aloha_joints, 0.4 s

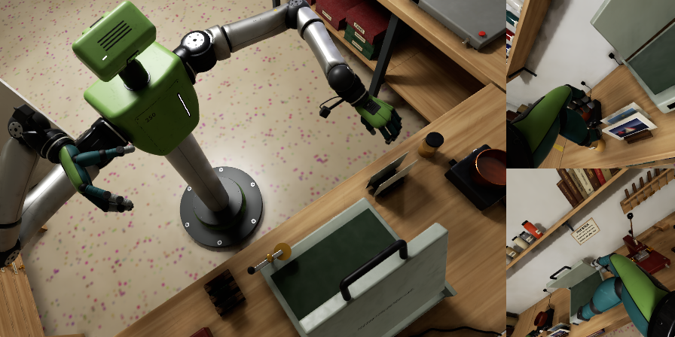R joints 129 67 -56 131 -92 96 -39, 363 -211 608, 65 67 -35, 69 -72 -11, 96, tips 15 -12 123, 21 106 124, 4 106 125, -13 107 122, -28 104 102. L joints 88 66 -82 99 52 -51 35, 664 367 270, 36 13 -92, -93 15 -34, 41, tips 15 -18 124, 21 -75 126, 4 -73 126, -12 -73 122, -28 -75 109. Camera 788 -191 1199, -35 23 -91, 75 65 -13
[1.538, 1.143, -1.425, 1.726, 0.906, -0.885, 0.603, 0.43, 0.015, -0.018, 0.124, 0.021, -0.075, 0.126, 0.004, -0.073, 0.126, -0.012, -0.073, 0.122, -0.028, -0.075, 0.109, 2.257, 1.173, -0.976, 2.295, -1.605, 1.683, -0.681, 1.00, 0.015, -0.012, 0.123, 0.021, 0.106, 0.124, 0.004, 0.106, 0.125, -0.013, 0.107, 0.122, -0.028, 0.104, 0.102]

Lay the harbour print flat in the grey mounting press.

[1.507, 0.995, -1.527, 1.488, 0.905, -0.800, 0.390, 0.28, 0.015, -0.025, 0.125, 0.021, -0.066, 0.126, 0.004, -0.066, 0.126, -0.012, -0.068, 0.122, -0.028, -0.070, 0.109, 2.257, 1.173, -0.975, 2.295, -1.604, 1.682, -0.682, 1.00, 0.015, -0.012, 0.123, 0.021, 0.106, 0.124, 0.004, 0.106, 0.125, -0.013, 0.107, 0.122, -0.028, 0.104, 0.102]
